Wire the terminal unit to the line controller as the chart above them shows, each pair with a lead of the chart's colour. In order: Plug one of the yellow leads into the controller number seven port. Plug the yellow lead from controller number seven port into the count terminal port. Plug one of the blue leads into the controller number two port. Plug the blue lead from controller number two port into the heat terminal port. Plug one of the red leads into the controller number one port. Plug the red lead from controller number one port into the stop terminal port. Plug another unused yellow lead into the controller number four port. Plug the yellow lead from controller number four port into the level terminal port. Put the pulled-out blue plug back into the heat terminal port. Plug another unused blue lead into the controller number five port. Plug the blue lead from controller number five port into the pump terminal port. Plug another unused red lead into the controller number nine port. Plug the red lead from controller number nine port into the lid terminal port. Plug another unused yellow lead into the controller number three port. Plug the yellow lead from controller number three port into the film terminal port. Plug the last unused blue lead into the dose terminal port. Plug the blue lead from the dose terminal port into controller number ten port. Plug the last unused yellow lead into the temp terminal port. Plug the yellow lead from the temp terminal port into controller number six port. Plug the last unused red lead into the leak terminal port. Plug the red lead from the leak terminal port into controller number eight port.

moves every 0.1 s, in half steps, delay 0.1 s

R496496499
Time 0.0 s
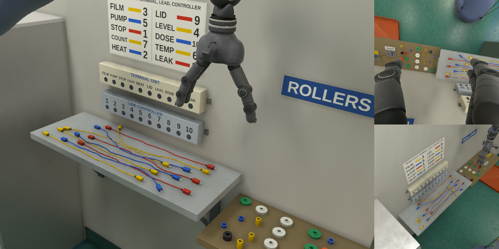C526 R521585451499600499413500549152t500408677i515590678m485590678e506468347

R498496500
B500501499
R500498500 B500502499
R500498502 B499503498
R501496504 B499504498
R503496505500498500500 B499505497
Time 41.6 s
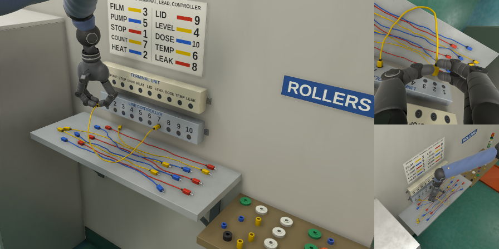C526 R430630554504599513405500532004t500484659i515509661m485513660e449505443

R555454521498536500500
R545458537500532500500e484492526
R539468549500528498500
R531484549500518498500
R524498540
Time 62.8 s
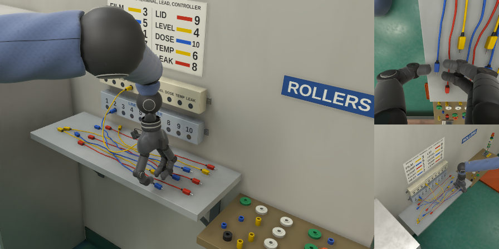C526 R482669493509599492563501577022t500477658i515522660m485522660e467537402

hold
Rt500502500i500497500m500497500
R498506500t500502499i500498499m500497499
R498516500500502500500t500502500i500498500m500498500
R498520500t500503499i500497499m500497499
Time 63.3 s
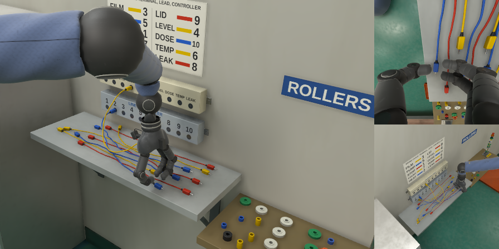C526 R482671493509599492564500577018t500479658i515520659m485519660e467538402

R498520500500502500500t500501500i500499500m500499500
R496516497t500502499i500498499m500497499
R496510499500502498500t500499501i500500501m500501501
R498504500
Ri500501501
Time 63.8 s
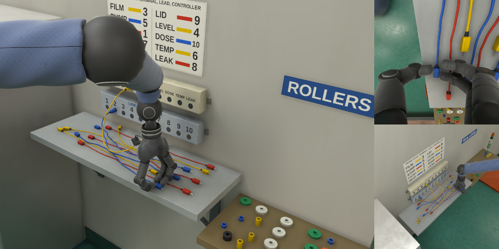C526 R482675493509599492565500576015t500480658i515518659m485518660e467540403

Rm500501500
Ri500502502
Rt500504500i500498502m500495500
R498498498t500505500i500497501
R498496498t500505500i500496501m500495500
R496496497t500499500i500496501m500499500
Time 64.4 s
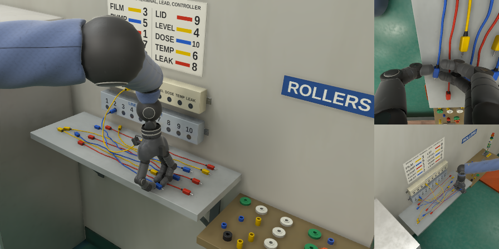C526 R483675493509599492565500576009t500484659i515515660m485515661e467540403

R496494497i500496500m500500499
Ri500495500
R498494500i500495500
Ri500495500
Ri500495500
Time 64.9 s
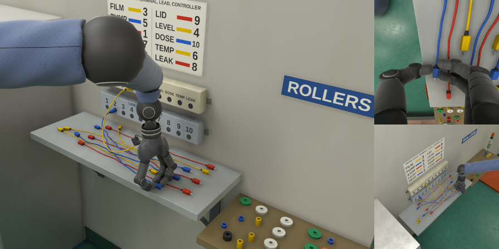C526 R483674493509599492565500576009t500481659i515510661m485515660e467540403

Ri500494500
Ri500494499
Rt500506497i500496497m500496498
Rt500512494i500493494m500491496
Rt500515492i500490492m500488494
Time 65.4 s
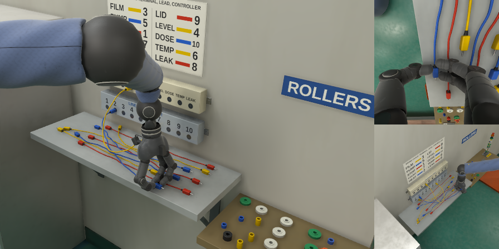C526 R483674493509599492565500576006t500482658i515507661m485514660e467540403

Rm500489495
Rt500514492i500489493
hold
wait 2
R496488499
R496478499
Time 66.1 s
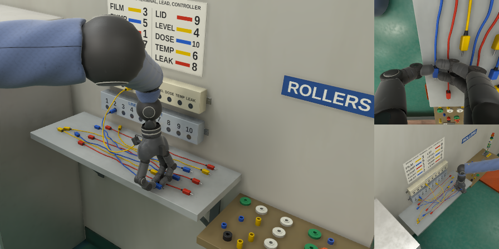C526 R483674493509599492565500576004t500483659i515507660m485513659e467540402

R498462502e498478500
R498446500500498500500
R494426497500494500500
R490414496500488500500
R479418505500478500500
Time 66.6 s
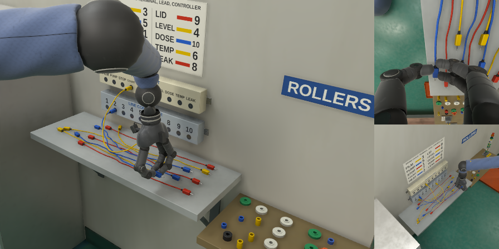C526 R482658493510599493561499579004t500483659i515507660m485513659e467531398

R463428517500468498500e495460503
R451440531500464498500e493454517
R440446537500462498500e487440530
R433452540500462500500e485444534
R433452540500464500500
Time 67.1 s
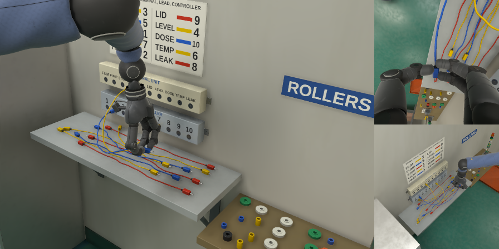C526 R469643500513599498532498595004t500483659i515507660m485513659e464516402

R433452542502464500500
R433452540502464500500
R431452542502464498500e488472528
R431454542502464498500e485468532
R430454544502464500500
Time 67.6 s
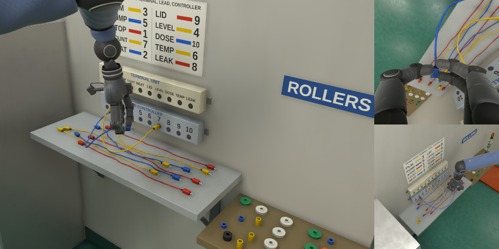C526 R451631512514599504498496600004t500483659i515507660m485513659e461507409

R431454542502464500500
R437454543502464500500
R443456544502462500500e485476530
R456462548502462500500e485478530
R469468554502464502500e487486530
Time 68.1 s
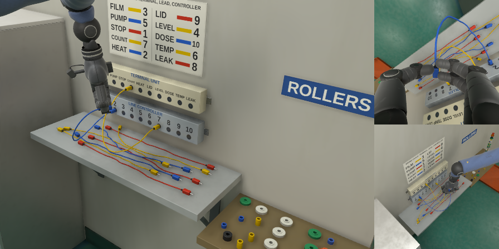C526 R436620524511599510464495593004t500483659i515507660m485513659e456500418

R491474559502464502500
R507480562502464500500
R526488567502464500500
R540494569502464500500
R546500570504464501500
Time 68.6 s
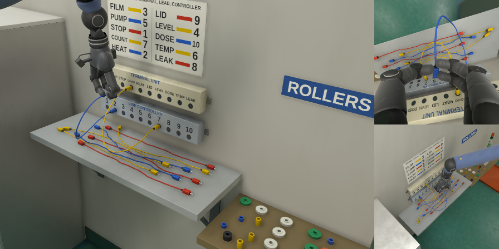C526 R440616542506599514435493576004t500483659i515507660m485513659e453500427

R546504570504464501500
R543514565502468498500
R538522558502474498500
R527530545502484498500
R520528529502492498500
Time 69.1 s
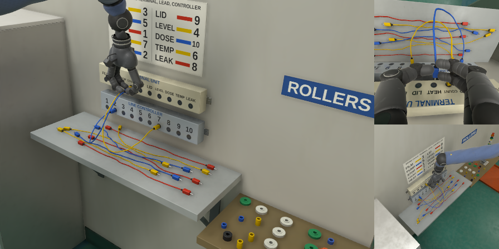C526 R451621558501599516418492556004t500483659i515507660m485513659e451505439

R510516516
hold
hold
hold
hold
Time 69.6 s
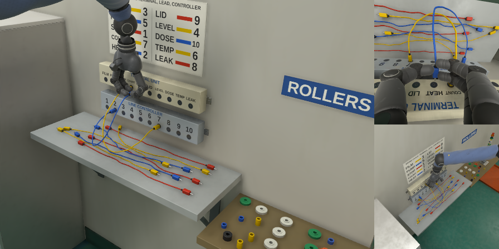C526 R453623560501599517417492555004t500483659i515507660m485513659e451507441

hold
R500496502
R503496505498500502500
R505496507495500503500
R505496509495498503500
R502494510495498503500
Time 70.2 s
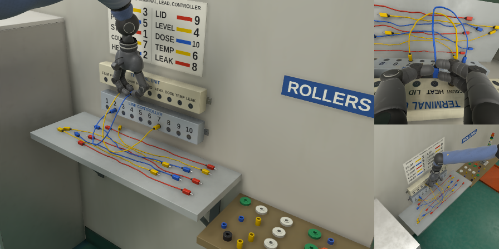C526 R454623562499599514417491555004t500483659i515507660m485513659e449507444

R503496509
R503500507
R503502507
R503502507
R503502509
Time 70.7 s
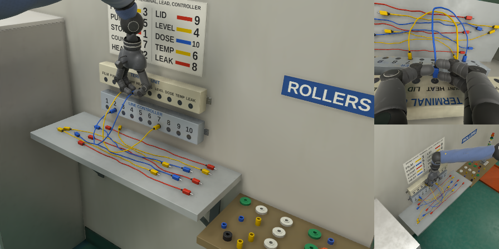C526 R456623564498599513417491554004t500483659i515507660m485513659e448508446

R502500510
R504500511
R504500513
R504500513
R506500513
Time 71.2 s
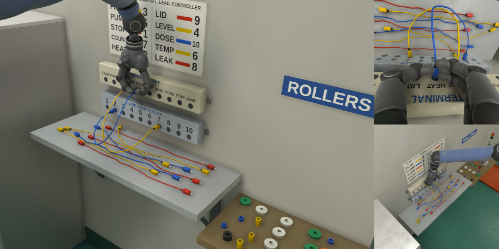C526 R457623566498599513417491554004t500483659i515507660m485513659e447509448

R508500515
R508500515
R498498500
R498500500
hold
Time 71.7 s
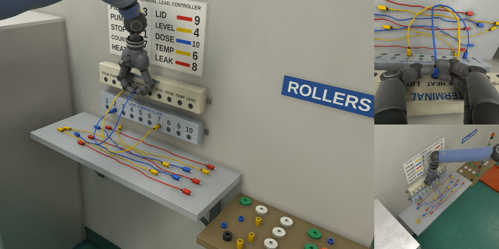C526 R457623566498599514417491554004t500483659i515507660m485513660e447509449

hold
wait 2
Rt500514492i500489494
R496498501500500500500t500508495i500496496m500496497
Rt500499498i500508499m500504499
Rt500493500i500515500m500510500
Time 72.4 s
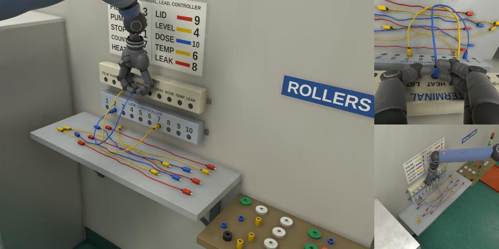C526 R457623566497599514417490554006t500483658i515509659m485514659e448509448

Rt500491501i500514501m500510501
Rt500493501i500511501m500510502
R494494499t500497500i500504500m500508502
R492490497m500507502
R486476486500498500500t500501500
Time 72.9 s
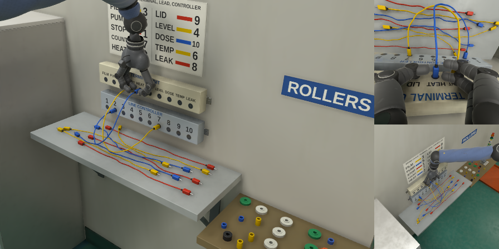C526 R457623566498599514417490554027t500475659i515523660m485524660e448508448

R476462472500494500500t500501500m500501500
R463458450500484498500m500497499
R450466434498474498500e512466447
R440488432498468498500
R434506443498464498500
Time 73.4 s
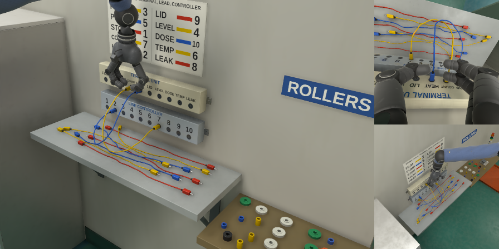C526 R447615553497599514408492539026t500475659i515523660m485524660e451500435

R429526461498464498500m500499500
R427540477498464498500
R422554492500464498500e497514522
R422560504500464498500e493520535
R422562510500464498500e494532542
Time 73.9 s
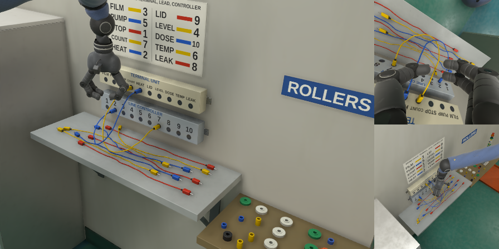C526 R430626547496599512401495510025t500475659i515523660m485523660e451502436

R421566512500464498500e490536549
R421566512502464498500e488534549
R421566512502466498500e489536547
R421566512502466498500e486540550
R423566514502464498500e482538554
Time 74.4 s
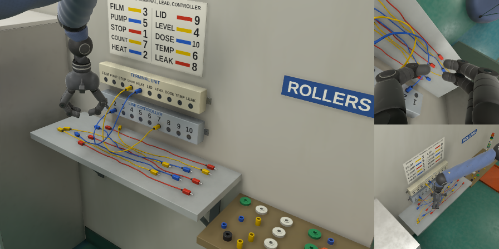C526 R407646551494599511404497473025t500475659i515523660m485523660e447510450

R431566516502464498500e480538554
R444564522502466498500e478538553
R461562528502464498500
R483556532504464499500
R519544519504466499500
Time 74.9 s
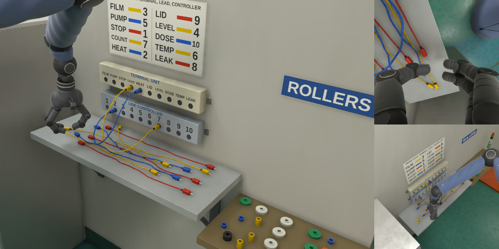C526 R395662556492599510417498445025t500475659i515523660m485523660e441520464

R550530506504470499500
R559516487502482498500
R546506475502492500500e516500476
R525500480e511498483
Re505504497
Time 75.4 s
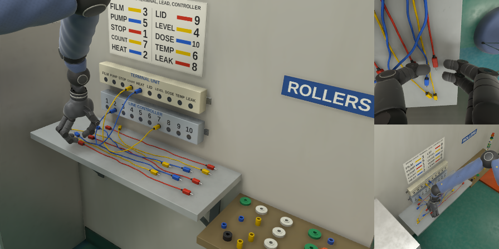C526 R406669555490599510428500430025t500475659i515523660m485523660e444520460

hold
hold
hold
hold
R498498498
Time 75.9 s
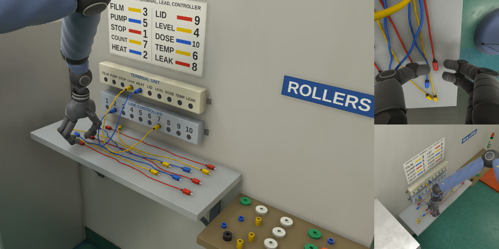C526 R407669555490599510428500430025t500475659i515523660m485523660e444520460

R500498498
hold
hold
hold
R496506501t500501500i500499500m500499500
R496514501t500505498i500496499m500496499
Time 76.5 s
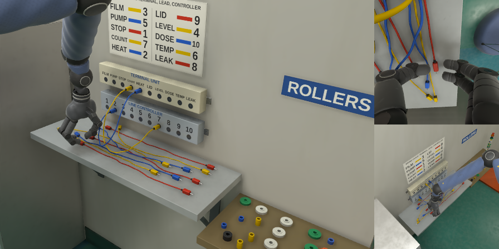C526 R407669554490599510428500430025t500475659i515523660m485523660e444521460

R498520502t500502499i500499500m500499500
R498522502500498498500t500505497i500496498m500496498
R498518502t500500501i500499500m500499500
R500512502t500503499i500497499m500497499
Rt500498502i500501501m500501501
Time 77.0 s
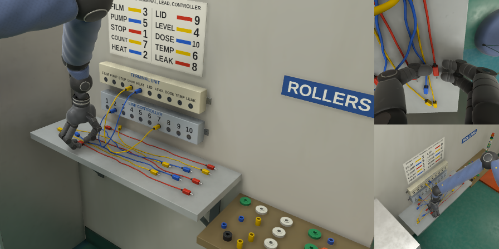C526 R407674555490599510429500430017t500480657i515520659m485520659e444525462

R498502500t500496503
hold
Rt500495504i500501501m500501501
Rt500501503i500497501m500497501
R498500500t500503502i500496501m500496501
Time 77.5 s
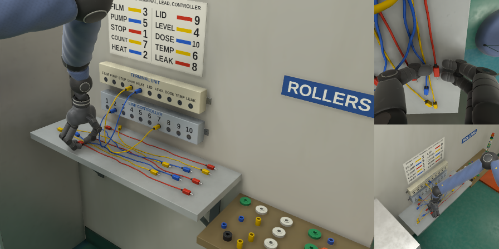C526 R407675555491599511429501430017t500481657i515520660m485520660e444525462

R498498498t500503501i500495500m500495500
R498498498498500502500t500503501i500495500m500494500
Ri500495500m500494500
R496498497t500498500i500495500m500500499
R496498497i500495500m500501499
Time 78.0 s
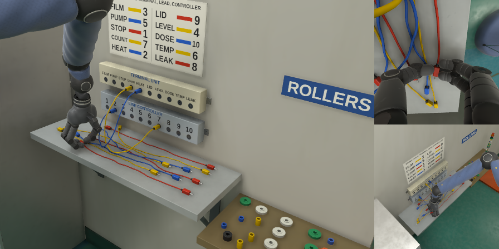C526 R407674555490599510429500430008t500483659i515512660m485514661e444524461

Ri500495500
Ri500495500
Ri500495500
Rt500505498i500497497m500496498
R498498500t500510496i500494495m500492496
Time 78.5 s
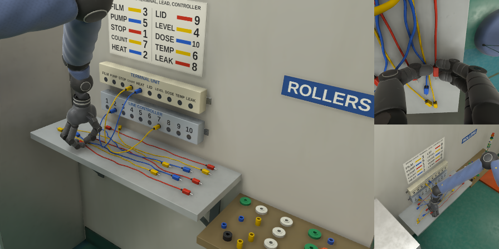C526 R407674555490599510429500430006t500482657i515507660m485515660e444524461

Rt500514493i500491493m500489494
hold
Ri500489494m500490495
hold
hold
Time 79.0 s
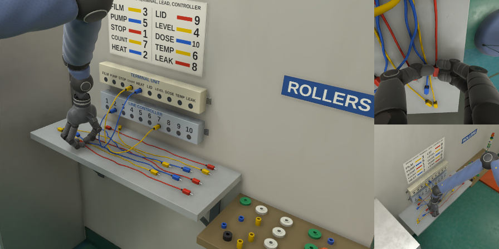C526 R407674555490599510429500430004t500484658i515508660m485513659e444524461

Rt500513493m500490496
hold
hold
R498490500
R498480500
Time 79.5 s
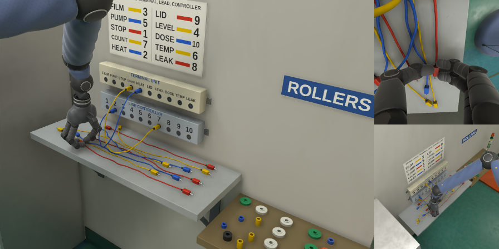C526 R407673555490599510429500430004t500484658i515508661m485513660e444524461

R496464499
R492454501500502500500t500514493i500487493m500489495
R465464507500508498500
R440484511500516498500e484496522
R449488514502526498500
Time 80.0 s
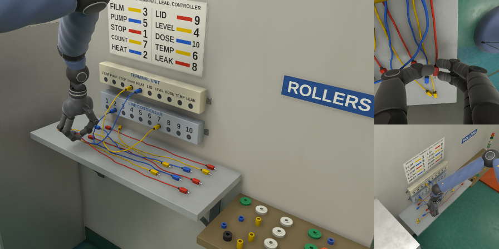C526 R401666556491599511425501434004t500484659i515508662m485513661e442520462

R475478516503534496500
R488468514503536496500
R492464511503536496500
R496464514501536496500
R502468514501536496500
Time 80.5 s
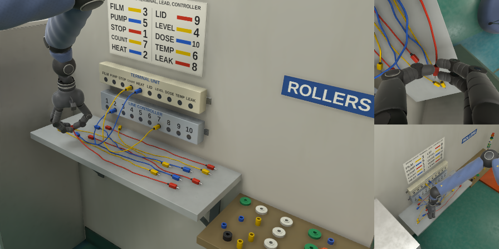C526 R398658560499599515407505462004t500485659i515508662m485513661e441518463

R505472521501536496500e487494516
R509476522501538496500e485496520
R510478524501538496500e482498524
R510480524501536496500e482502524
R510480526499536494500
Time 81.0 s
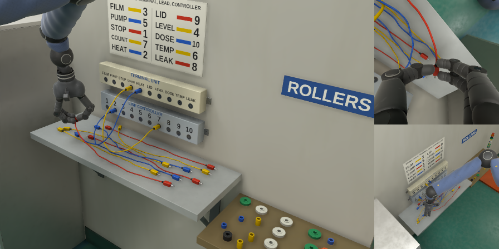C526 R401652566507599514400508496004t500484659i515508662m485513661e437516468

R514484528499536494500
R517490531499536496500
R521496534499536496500
R525498536499536494500
R522500538499536494500
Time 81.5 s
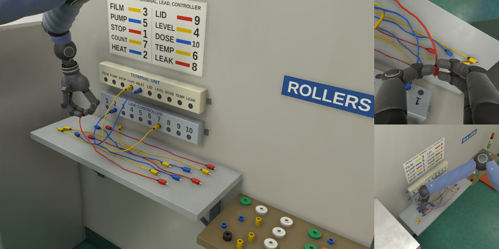C526 R407651575516598509405512530004t500484659i515508662m485513661e431519476

R524502540499534496500
R526504542499530496500e463522545
R528506541499520496500
R523504536500510498500
R513502522
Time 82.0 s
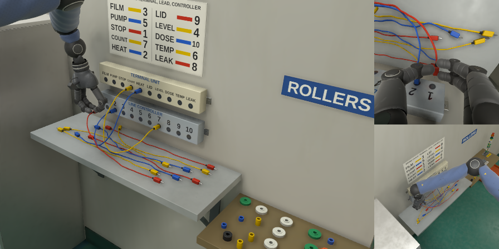C526 R415652586519598503415515551004t500484659i515508662m485513661e423524486

hold
hold
hold
R496498499500500498500
hold
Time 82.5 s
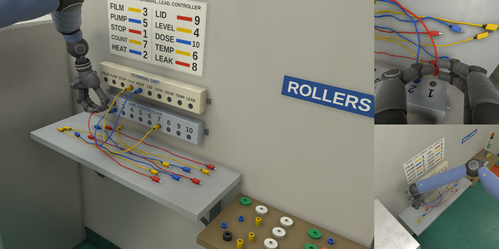C526 R415652586520598504415515551004t500484659i515508662m485513661e422524486

hold
hold
R502496502502500498500
R503494507505502497500
R505494507505502497500t500514491i500486491m500488493
R503494507505502497500
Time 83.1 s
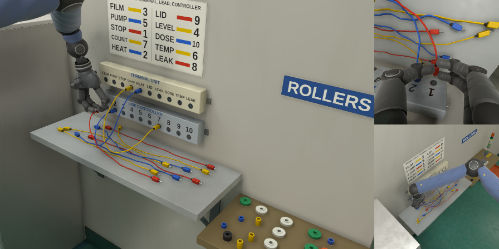C526 R416652587522597506416516552004t500485659i515508662m485513661e423524486

R505494507505502497500
R505496509505500497500
R503500507
R501502506
R503502507
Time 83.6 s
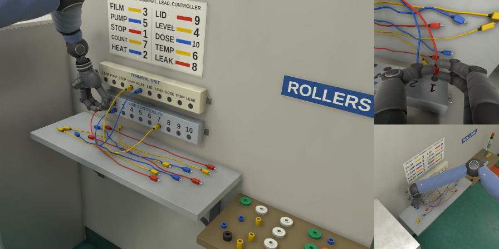C526 R418652590524597508416516552004t500485659i515508662m485513661e423524486

R503500509
R503498509
R504498511
R504498511
R504498511
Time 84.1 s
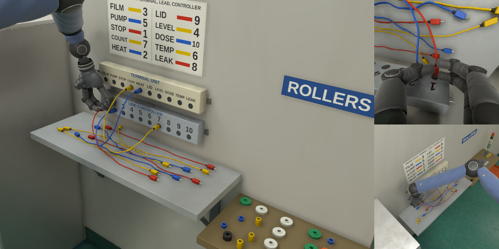C526 R419652591524597509416516553004t500484659i515508662m485513660e422525487

R506498513
R506498513
R508498515
R498498500
hold
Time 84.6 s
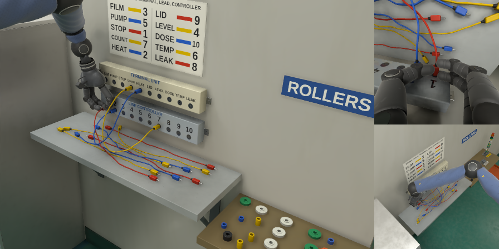C526 R420652593523597508416516553004t500484659i515508662m485513660e421526488

hold
hold
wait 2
R498498500t500514492i500487492m500489494
R500496500t500507495i500496495m500495496
Rt500497500i500507498m500504499
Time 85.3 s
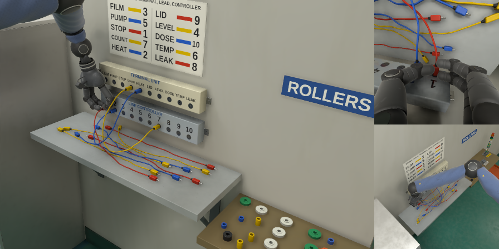C526 R420652593524597509416516552004t500484659i515509662m485513660e422525487

Rt500492501i500511498m500508500
Rt500491501i500513499m500509500
R494494499t500494500i500508501m500508501
R494494499t500499499m500506500
R493492495i500501500m500503500
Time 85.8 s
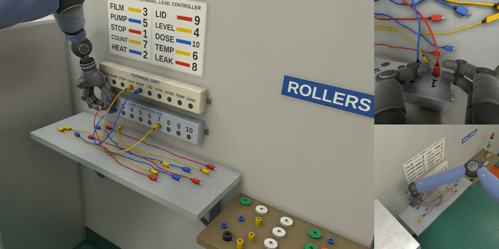C526 R420652593524597509416516552023t500476659i515521660m485523660e422525487

R485484479500502500500m500499500
R473474463500504500500
R457474441502512502500
R445478425501520504500m500499500e530484466
R440484416501524506500e530488466
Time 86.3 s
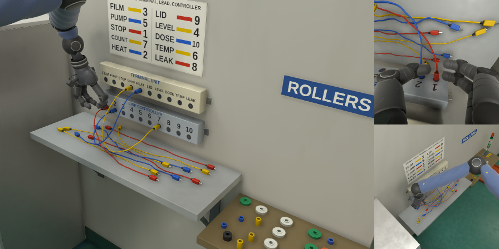C526 R412647580523597508421514560022t500477658i515522660m485522660e428520480

R438486418501524506500e521476471
R438490416501526506500e514468474
R436490415501528506500e516474472
R440490414501528508500e525494467
R449492411501528508500e536518461
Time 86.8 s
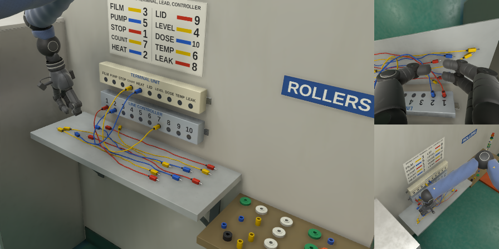C526 R396644557520598506437508577022t500477658i515522660m485522660e434513471

R474496407503532507500e549528447
R502504407503534507500e557526432
R537510417503532507500e559522422
R564514429503530507500e558522414
R579516437503528505500e554522411
